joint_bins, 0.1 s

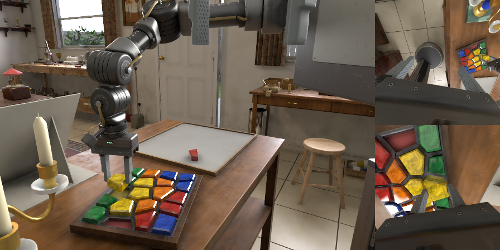R joints 89 23 -121 80 -59 5 -100, 575 -235 69, 0 1 -100, 93 -37 0, 49. L joints 147 19 -124 125 -49 37 -137, 401 148 418, 0 0 -100, 49 -87 0, 110. Torso joints 786. Base. Camera 506 419 406, -17 -94 -29, -98 18 0

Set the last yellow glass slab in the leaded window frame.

125 127 127 125 130 127 126 92 128 128 128 128 128 128 128 255 128 128 128 128
